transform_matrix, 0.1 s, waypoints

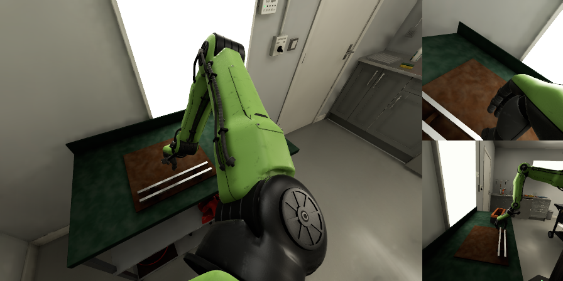R 464 -369 139, 5 11 -99, 92 -39 0, 28, tips 15 25 125, 21 68 126, 4 68 126, -12 69 122. Base. Head -60 45. Camera 90 -71 730, 35 -62 -70, -87 -49 0
matrix: 0.392 0.919 0.046 0.464 0.912 -0.395 0.108 -0.369 0.117 0.000 -0.993 0.139; gripper: 0.028; thumb: 0.015 0.025 0.125; index: 0.021 0.068 0.126; middle: 0.004 0.068 0.126; ring: -0.012 0.069 0.122
base: 0.000 0.000 0.000
head: -1.053 0.781

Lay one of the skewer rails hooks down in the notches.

matrix: 0.391 0.919 0.048 0.464 0.913 -0.394 0.109 -0.369 0.119 0.001 -0.993 0.122
